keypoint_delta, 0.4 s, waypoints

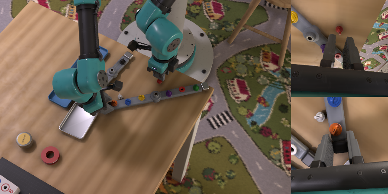R -97 1279 705, 48 87 12, 25 0 -97, 27. L 78 1239 803, 0 100 0, 53 0 85, 17. Camera 1301, 2 87 50, 100 -2 0

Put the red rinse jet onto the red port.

R500500500507500474493500527 L500496500498500501501500499
